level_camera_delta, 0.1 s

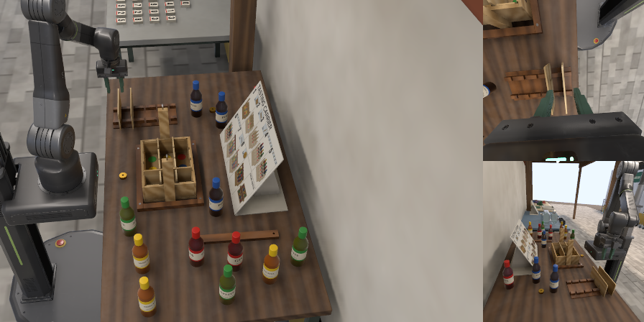R -436 1315 1677, 0 100 0, -99 0 -15, 40. Base. Camera 1500, 3 71 70, 100 -4 0

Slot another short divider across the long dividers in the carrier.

R501528498500500500500 B500500500
